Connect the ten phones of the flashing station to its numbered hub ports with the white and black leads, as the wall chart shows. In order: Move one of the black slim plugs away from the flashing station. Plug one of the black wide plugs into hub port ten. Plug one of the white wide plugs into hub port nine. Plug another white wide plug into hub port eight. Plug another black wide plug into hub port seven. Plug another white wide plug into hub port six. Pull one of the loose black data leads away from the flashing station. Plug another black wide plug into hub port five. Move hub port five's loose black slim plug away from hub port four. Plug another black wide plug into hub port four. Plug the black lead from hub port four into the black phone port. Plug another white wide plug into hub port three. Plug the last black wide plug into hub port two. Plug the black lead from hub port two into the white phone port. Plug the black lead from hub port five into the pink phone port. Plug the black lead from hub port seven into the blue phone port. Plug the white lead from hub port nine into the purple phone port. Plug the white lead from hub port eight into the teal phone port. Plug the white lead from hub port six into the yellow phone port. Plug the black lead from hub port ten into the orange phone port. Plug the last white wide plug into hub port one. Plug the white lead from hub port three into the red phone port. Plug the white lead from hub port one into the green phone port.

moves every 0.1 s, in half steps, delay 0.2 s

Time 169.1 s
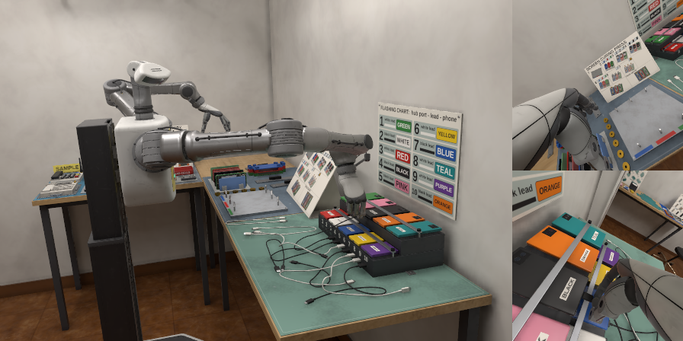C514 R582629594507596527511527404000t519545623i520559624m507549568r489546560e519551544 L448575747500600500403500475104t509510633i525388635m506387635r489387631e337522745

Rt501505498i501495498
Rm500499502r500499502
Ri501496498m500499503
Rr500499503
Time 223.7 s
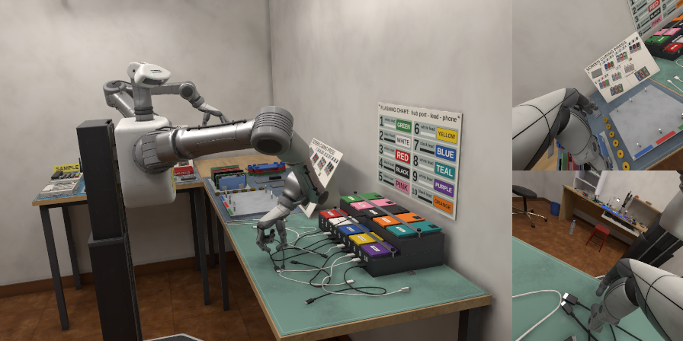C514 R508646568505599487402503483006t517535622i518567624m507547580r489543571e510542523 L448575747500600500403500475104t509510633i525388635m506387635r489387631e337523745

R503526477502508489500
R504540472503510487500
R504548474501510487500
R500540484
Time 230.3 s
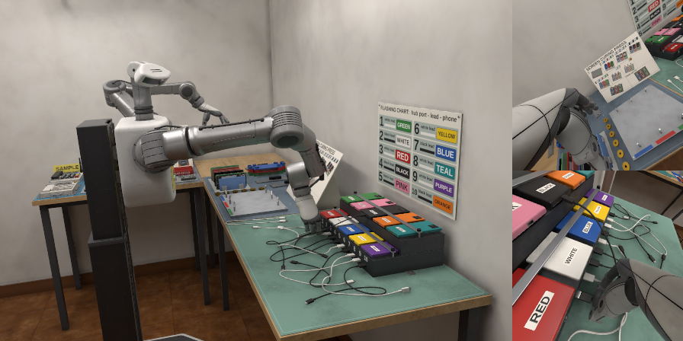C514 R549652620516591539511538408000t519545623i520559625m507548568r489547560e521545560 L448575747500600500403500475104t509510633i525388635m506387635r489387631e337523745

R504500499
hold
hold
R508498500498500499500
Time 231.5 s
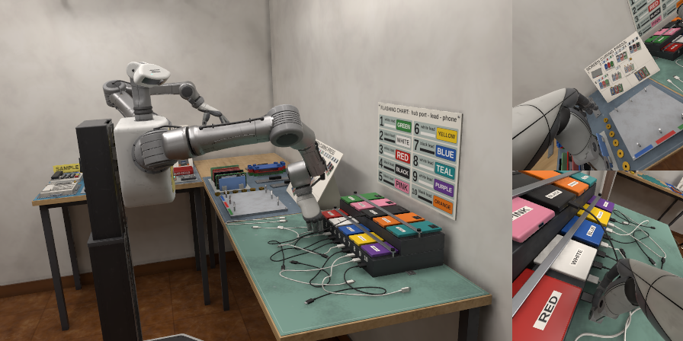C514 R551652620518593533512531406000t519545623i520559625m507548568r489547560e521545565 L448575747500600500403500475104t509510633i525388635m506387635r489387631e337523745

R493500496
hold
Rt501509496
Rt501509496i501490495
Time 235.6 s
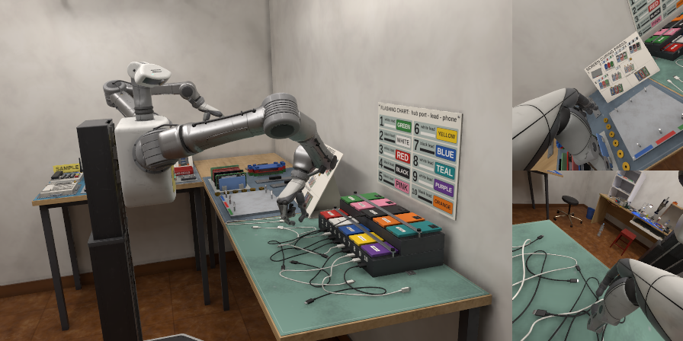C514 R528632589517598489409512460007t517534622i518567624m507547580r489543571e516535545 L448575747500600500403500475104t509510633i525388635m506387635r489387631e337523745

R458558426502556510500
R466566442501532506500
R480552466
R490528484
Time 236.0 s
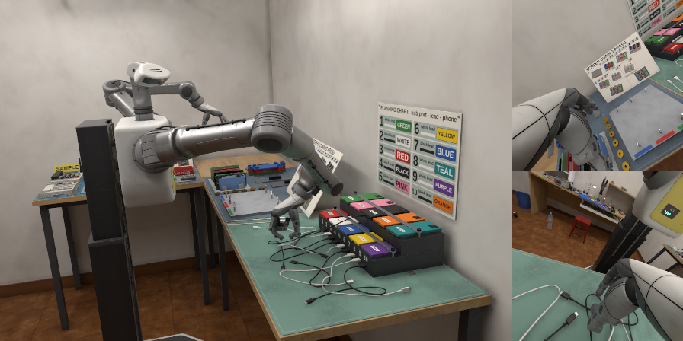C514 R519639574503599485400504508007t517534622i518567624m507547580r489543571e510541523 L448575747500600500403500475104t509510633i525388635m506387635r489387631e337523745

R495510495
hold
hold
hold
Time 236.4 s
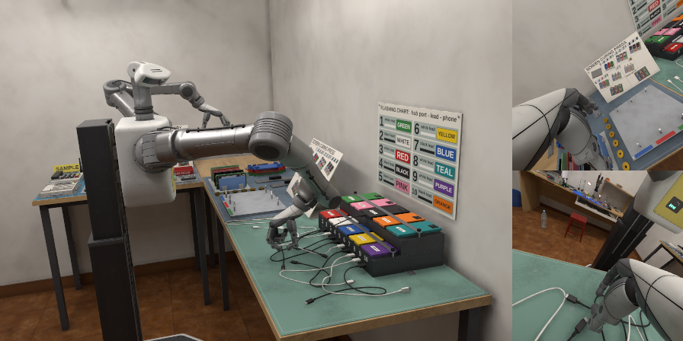C514 R517646569501599486401503514007t517534622i518567624m507547580r489543571e509545520 L448575747500600500403500475104t509510633i525388635m506387635r489387631e337523745

R499500496
R497512486500502502500
R494526477
R494542473500502500500
R494550473
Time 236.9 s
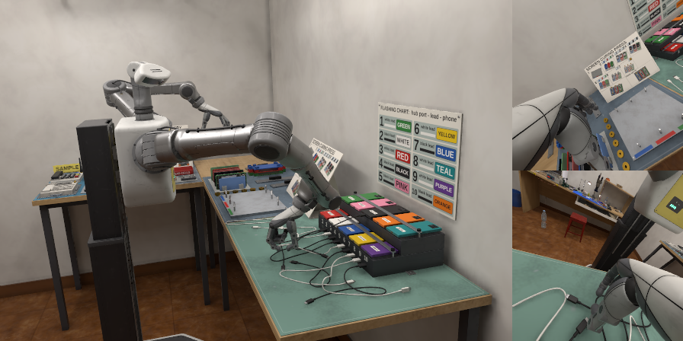C514 R516647569501599486401503514007t517534622i518567624m507547580r489543571e508546519 L448575747500600500403500475104t509510633i525388635m506387635r489387631e337523745

R494538483
R497522495
R498510500
hold
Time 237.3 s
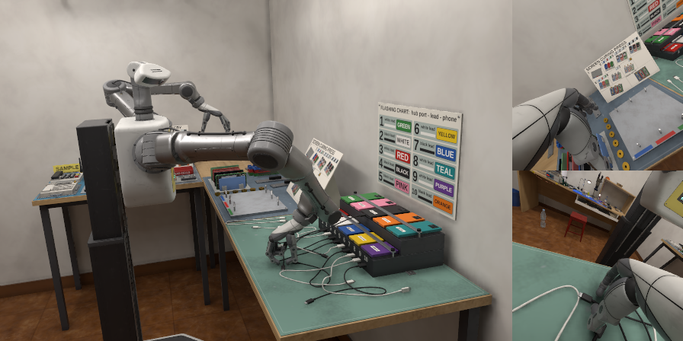C514 R515656563500599485401502515007t517534622i518567624m507547580r489543571e508551517 L448575747500600500403500475104t509510633i525388635m506387635r489387631e337523745

hold
hold
Rt501503500i500498501
Rt501505500i500496501
hold
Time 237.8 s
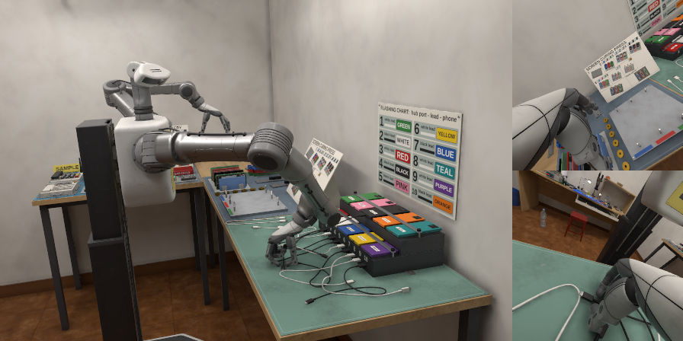C514 R515658563500599485401502515006t517534622i519566623m507547580r489543571e508552518 L448575747500600500403500475104t509510633i525388635m506387635r489387631e337523745

Rt501505500i500496500
Rt501505500i501496500
hold
Rt501504500i500497501
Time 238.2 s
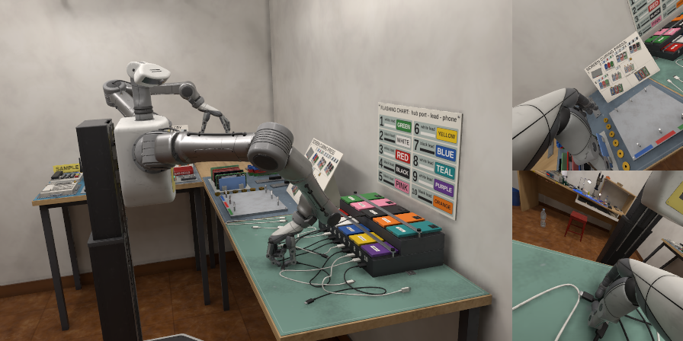C514 R515658563500599485401502515000t518539622i519563623m507547580r489543571e508552518 L448575747500600500403500475104t509510633i525388635m506387635r489387631e337523745

Rt500502500i500499500
Rt500505498i500496498m500500498r500501498
Rt501508497i501493497m500500496r500500497
Rt501508497r500500497
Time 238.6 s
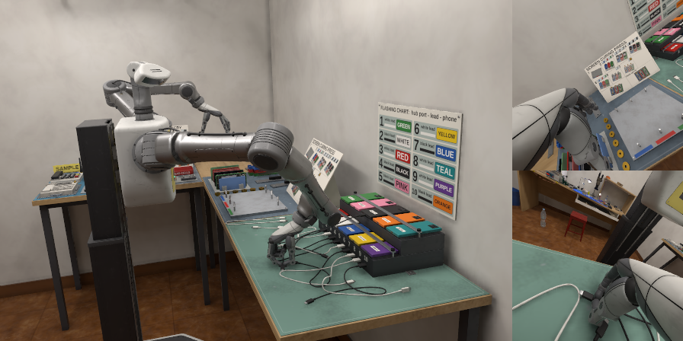C514 R515657563500599486401502515000t518542623i519560623m507547580r489543571e508552518 L448575747500600500403500475104t509510633i525388635m506387635r489387631e337523745

Rt501508497m500500497r500500497
Rt501508497m500500497r500500497
Rt501508497m500500497r500500497
R494498499t501508497m500500497r500500497
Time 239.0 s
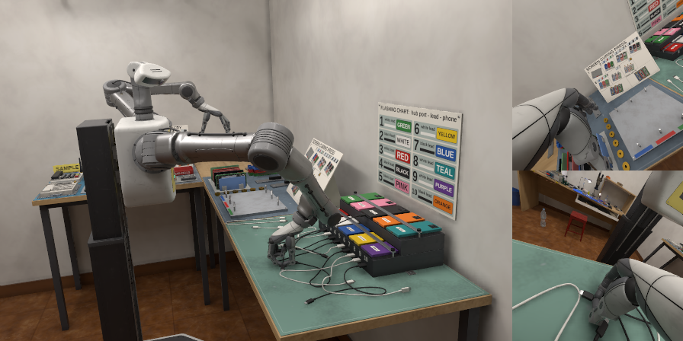C514 R515658563500599486401502515000t518543622i519559623m507547576r489543568e509552518 L448575747500600500403500475104t509510633i525388635m506387635r489387631e337523745

R484494502t501508497m500500497r500501497
R469492507
R453492511t500507497i501493497m500500497r500501497e498488499
R444496515
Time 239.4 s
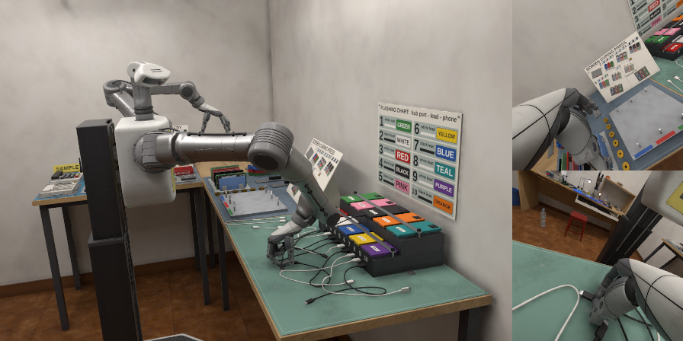C514 R514657563500599485401502515000t519544622i519559623m507548573r489544564e508551517 L448575747500600500403500475104t509510633i525388635m506387635r489387631e337523745

R441496520502498500500m500500497r500501498
R443496528502492500500
R450498539500484502500
R454498548500478502500t501508497m500501499r500501500
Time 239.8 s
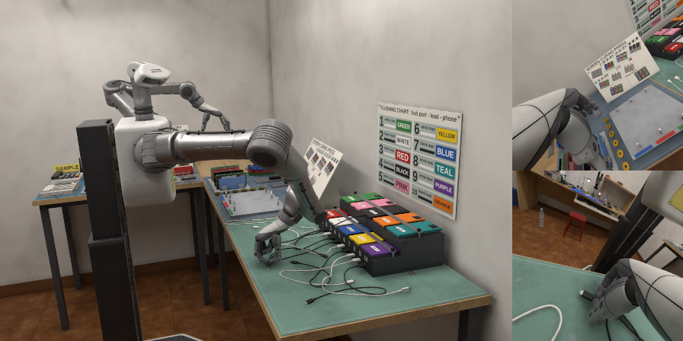C514 R503656567501599486401503514000t519543622i519559623m507548569r489545561e508549517 L448575747500600500403500475104t509510633i525388635m506387635r489387631e337523745

R457496553500474502500
R464490556500468500500
R473482560500458500500e534492593
R492470560500446502500
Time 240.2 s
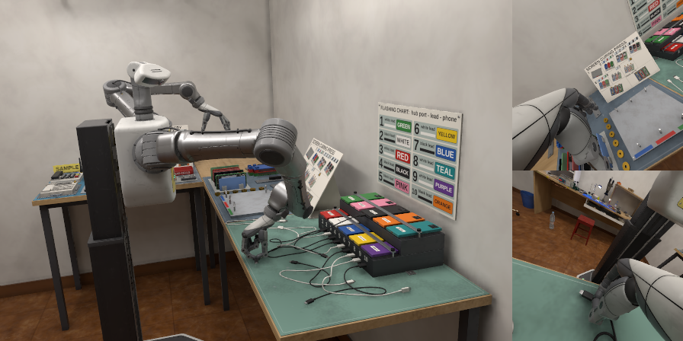C514 R493656577503599486400502499000t519544622i519559623m507548568r489546560e513550526 L448575747500600500403500475104t509510633i525388635m506387635r489387631e337523745

R514456558500434502500
R528448555500430500500
R533448552498428500500
R546454545498428499500
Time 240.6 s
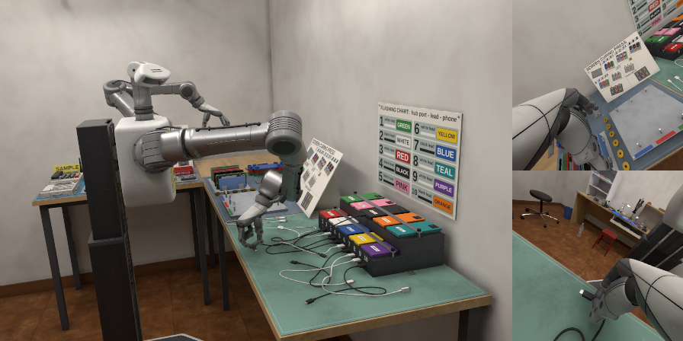C514 R492650590507599488408502460000t519544622i519559623m507549568r489546561e519546546 L448575747500600500403500475104t509510633i525388635m506387635r489387631e337523745

R566462534500428498500e496460569
R586472523500430498500
R598482514498434499500
R605486510500436498500
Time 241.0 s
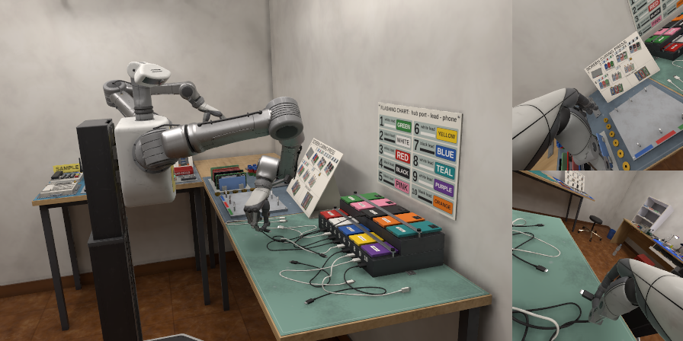C514 R502640600512599493442502418000t519544622i519559624m507549568r489546561e520538563 L448575748500600500403500475104t509510633i525388635m506387635r489387631e337523745

R607486508500436498500
R606490506500440498500
R602496507499448496500e497488505
R594506506501462496500e500500508
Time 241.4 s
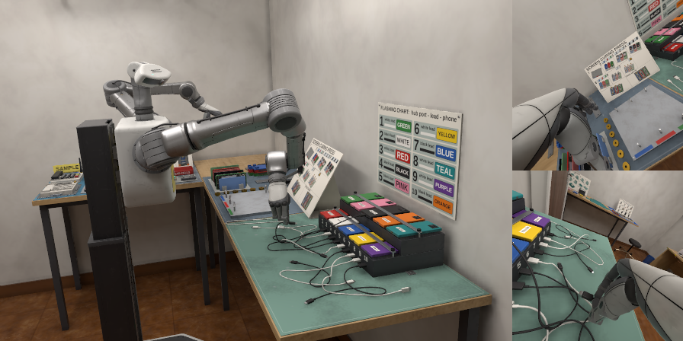C514 R524637604513599500488501401000t519544622i519559624m507549568r489546561e518533567 L448575747500600500403500475104t509510633i525388635m506387635r489387631e337523745

R582518507501478496500
R565522505501490498500
R548520501
R528512497
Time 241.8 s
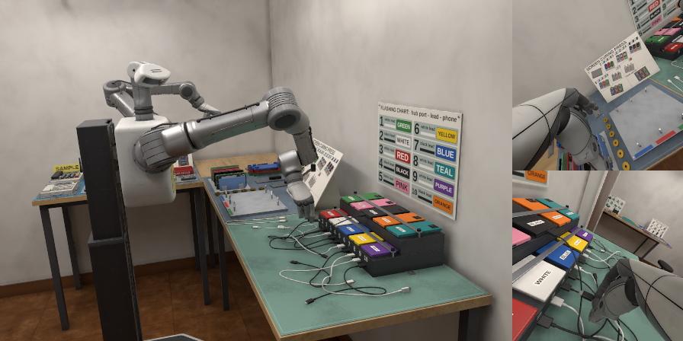C514 R542638606513599503516501401000t519544622i519559624m507549568r489546561e518533569 L448575747500600500403500475104t509510633i525388635m506387635r489387631e337523745

R512506497
hold
R497500497500500498500
hold
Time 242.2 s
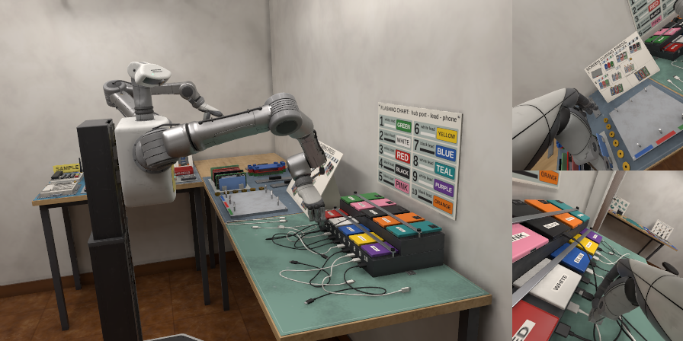C514 R551641608514599504518501402000t519544622i519559624m507549568r489546561e519537570 L448575747500600500403500475104t509510633i525388635m506387635r489387631e337523745

hold
R500498498
hold
hold
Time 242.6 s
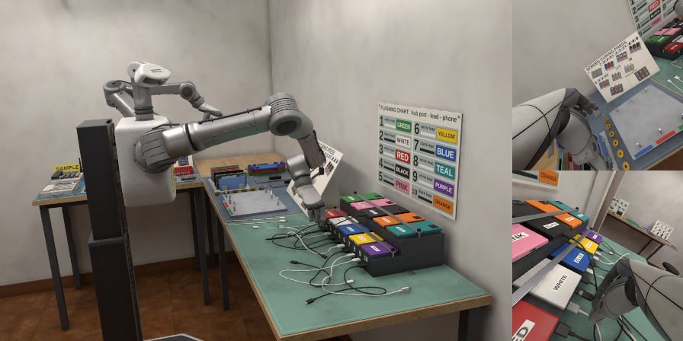C514 R551642607514599503518501402000t519544622i519559624m507549568r489546561e519537570 L448575747500600500403500475104t509510633i525388635m506387635r489387631e337523745

hold
hold
hold
hold
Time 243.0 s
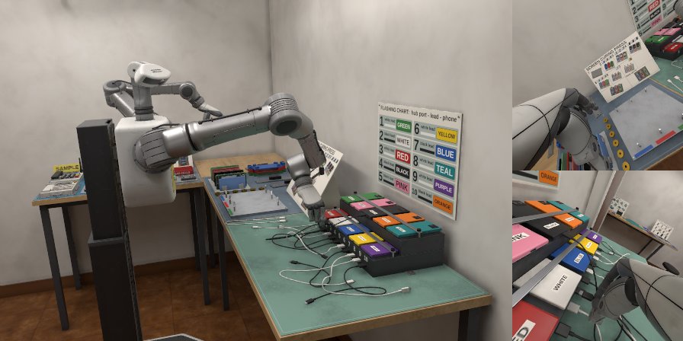C514 R551641608515599503518501402000t519544622i519559624m507549568r489546561e519537570 L448575747500600500403500475104t509510633i525388635m506387635r489387631e337523745

hold
hold
hold
hold
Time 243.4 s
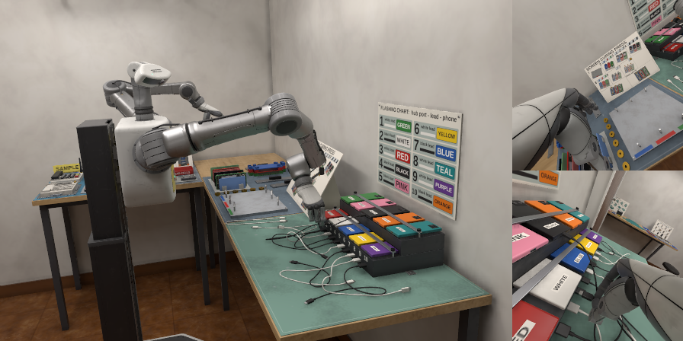C514 R551641608515599503518501402000t519544622i519559624m507549568r489546561e519537570 L448575747500600500403500475104t509510633i525388635m506387635r489387631e337523745

hold
hold
R500500498495498495500
R502502500489498490500
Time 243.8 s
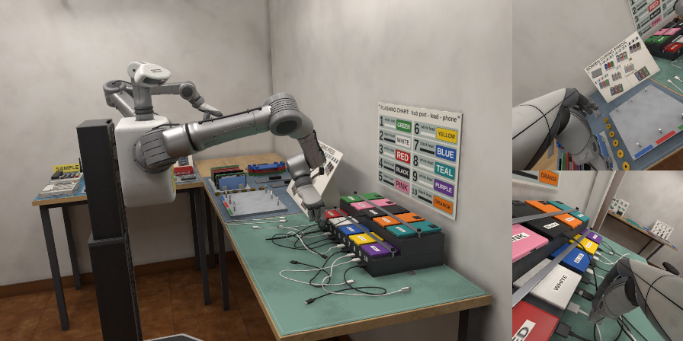C514 R551641608515599503518501402000t519544622i519559624m507549568r489546561e519537570 L448575747500600500403500475104t509510633i525388635m506387635r489387631e337523745

R502504501489498488500
R502502501489500488500
R504500501494500491500
R506500501
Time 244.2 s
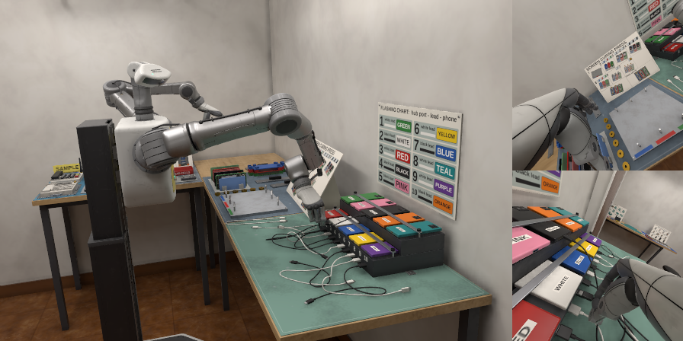C514 R552642608520598498519494402000t519544622i519559624m507549568r489546561e519538575 L448575747500600500403500475104t509510633i525388635m506387635r489387631e337523745

R506498499
R506498499
R508498500
R508500500
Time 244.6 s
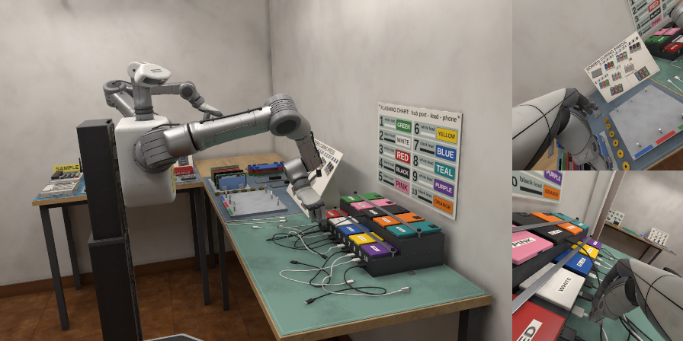C514 R553642608524597495519491402000t519544622i519559624m507549568r489546561e519538577 L448575747500600500403500475104t509510633i525388635m506387635r489387631e337523745

hold
hold
hold
hold
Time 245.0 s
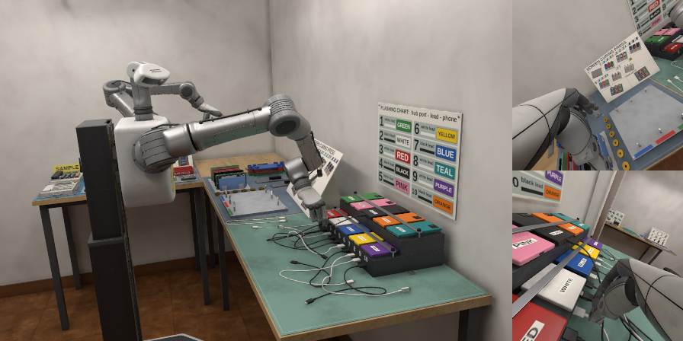C514 R554642608523597495519490402000t519544622i519559624m507549568r489546561e519539577 L448575747500600500403500475104t509510633i525388635m506387635r489387631e337523745

hold
R510498500
R517498502
R519498502t500506498i501494497
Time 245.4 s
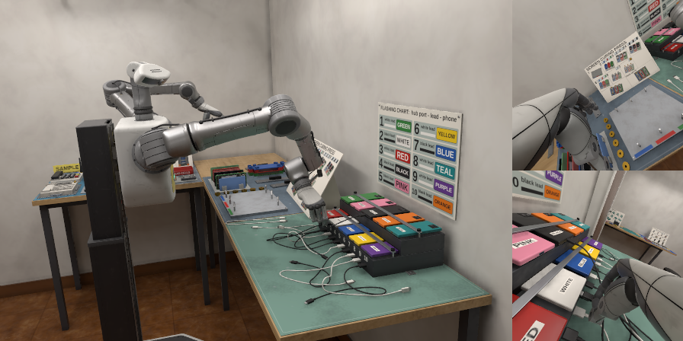C514 R554642608524597495519491402000t519544622i519559624m507549568r489546561e519539578 L448575747500600500403500475104t509510633i525388635m506387635r489387631e337523745

R516500500t500505499i501495498m500500502r500500501
Rm500499503r500499502
hold
R508500500
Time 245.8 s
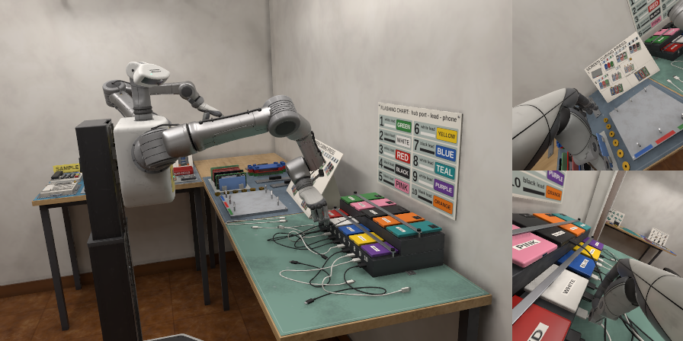C514 R556642609523597495519490402000t519544622i519559624m507549568r489546561e519539578 L447575747500600500403500475104t509510633i525388635m506387635r489387631e337523745

R501498498m500500502r500500502
R497498497
R493500496
hold
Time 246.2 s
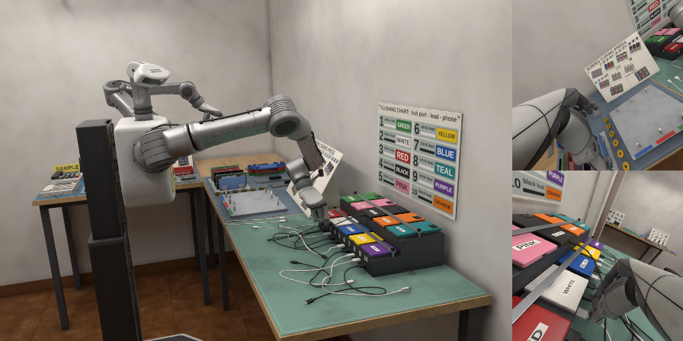C514 R556642609524597495519491402000t519544623i519559624m507548571r489545563e519539578 L448575747500600500403500475104t509510633i525388635m506387635r489387631e337523745

hold
hold
hold
Rm500500499r500500499
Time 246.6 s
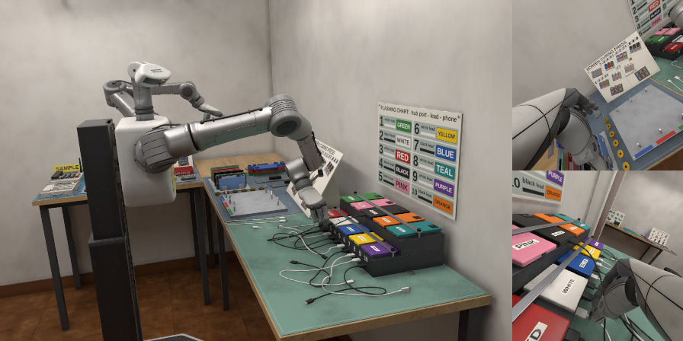C514 R555642608524597495519491402000t519544623i519559624m507548572r489545564e519539577 L448575747500600500403500475104t509510633i525388635m506387635r489387631e337523745

Rt501505498i501495498
hold
Rt500502499i500499499m500500502r500499501
Rt499495499i499504500m499499506r500498505
Rt499491499i499508500m499498505r500499506
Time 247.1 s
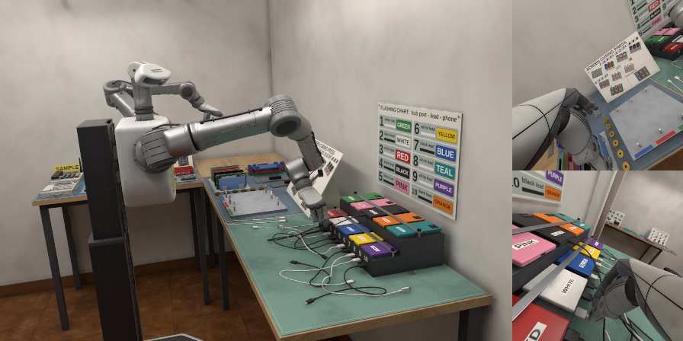C514 R555642608524597495519491402000t519544623i520558624m507548571r489545563e519539577 L448575747500600500403500475104t509510633i525388635m506387635r489387631e337523745

Rt499490500i499509501m500498505r500499506
Rm500500502r500500504
Ri499502500m500500502
Rm500501502
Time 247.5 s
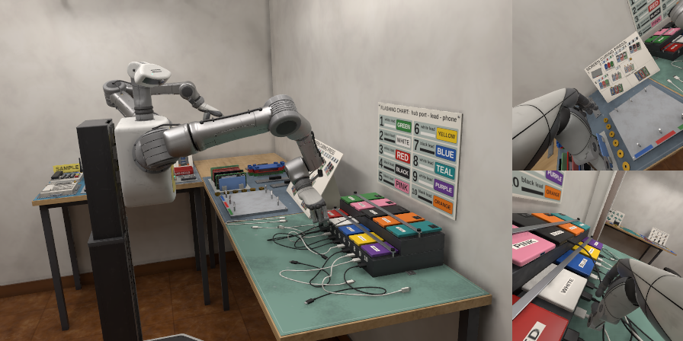C514 R555643608524597495519491402004t517536622i519566624m507545577r489544570e519539577 L448575747500600500403500475104t509510633i525388635m506387635r489387631e337523745

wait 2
R498496499m500501501
R498490499t500501500
R495480495
R485460489500510502500
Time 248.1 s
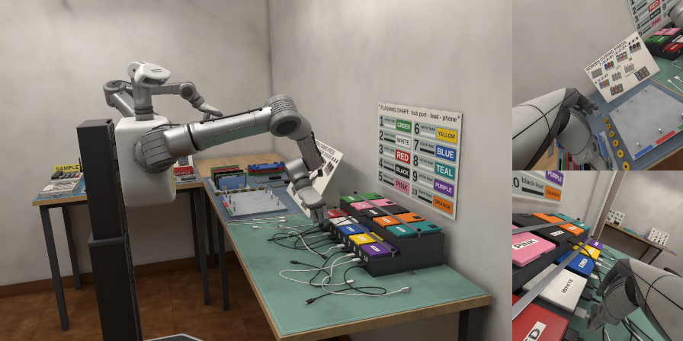C514 R555642608524597495519491402007t517534622i518567624m507546580r489544571e519539577 L448575747500600500403500475104t509510633i525388635m506387635r489387631e337523745

R479444482502524501500
R482458469509552504500
R486482458515578505500
R490496451517590504500e508528447
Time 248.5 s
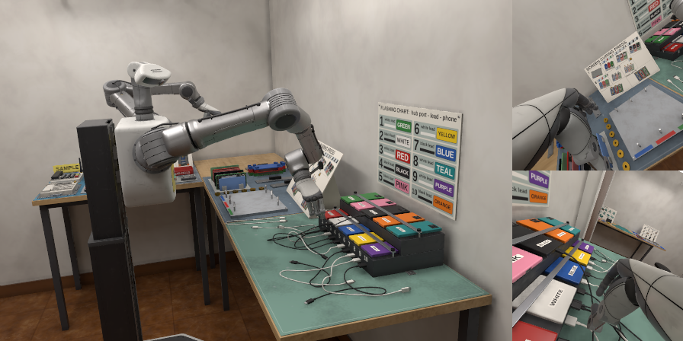C514 R552633606522597494506492400006t517535622i518567624m507547580r489544571e518534574 L448575747500600500403500475104t509510633i525388635m506387635r489387631e337523745

R490500449519594502500e505524441
R488504449518594498500e502526430
R486510448515588494500
R481538445513570495500
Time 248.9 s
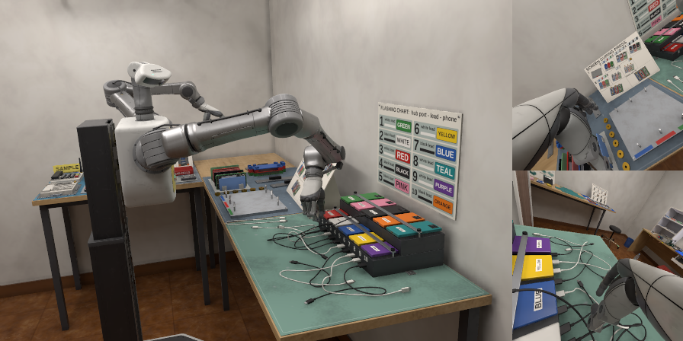C514 R550633597517598494450503413006t517535622i518567624m507547580r489544571e519537562 L448575747500600500403500475104t509510633i525388635m506387635r489387631e337523745

R481564445509548496500
R484560461504524499500
R491540478
R493520489
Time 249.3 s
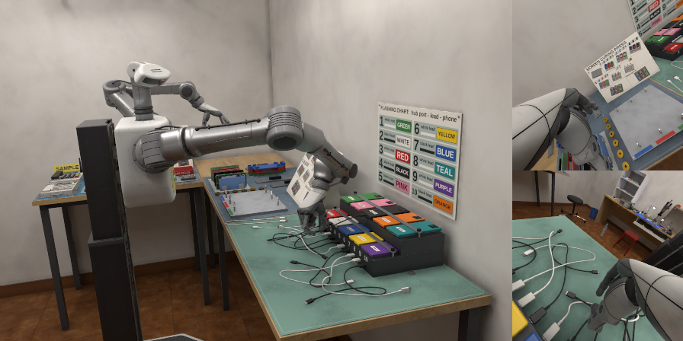C514 R546642585518598493413512452006t517535622i518567624m507547580r489544571e519544547 L448575747500600500403500475104t509510633i525388635m506387635r489387631e337523745

R497504495502500500500
R498498499
hold
hold
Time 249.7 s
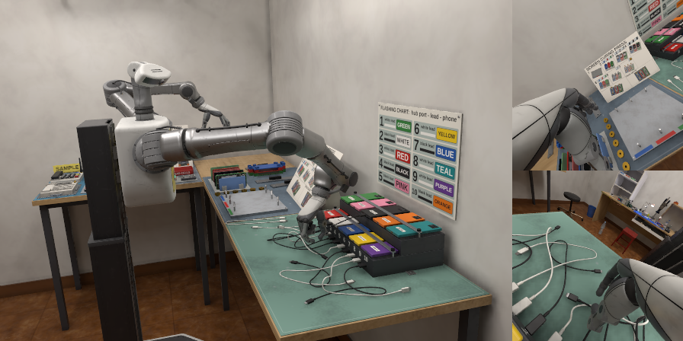C514 R545646583517598494412512453006t517535622i518567624m507547580r489544571e519547545 L448575747500600500403500475104t509510633i525388635m506387635r489387631e337523745

hold
R504506489499500502500t500498500i500501500
R511514477
R520526462497502505500
R526534453496502507500
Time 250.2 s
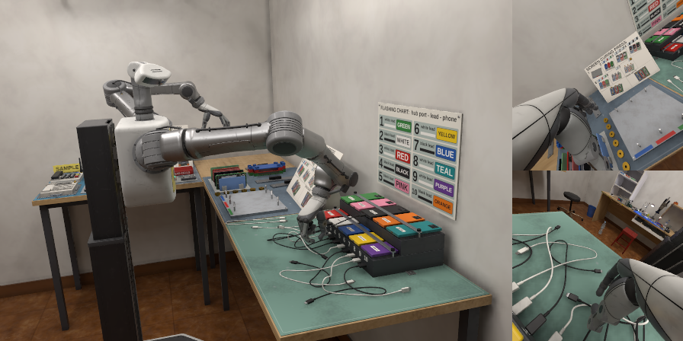C514 R546646583517598493412512453007t517535622i518568624m507547580r489544571e519548545 L448575747500600500403500475104t509510633i525388635m506387635r489387631e337523745

R520538462496502507500
R509536477
R502528489
R499516496
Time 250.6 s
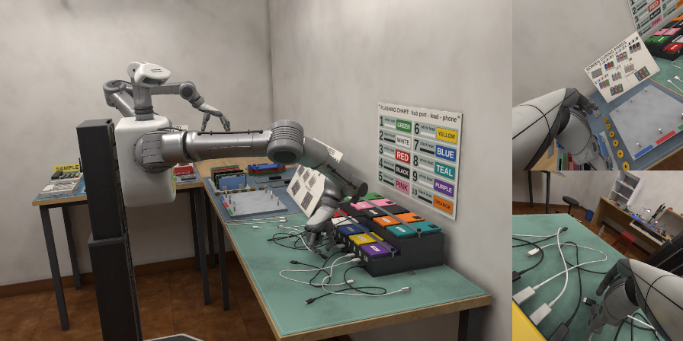C514 R550654575511599491411506454009t517533622i518568624m507547580r489544571e519555545 L448575747500600500403500475104t509510633i525388635m506387635r489387631e337523745

hold
hold
hold
Rt500502500i499499501
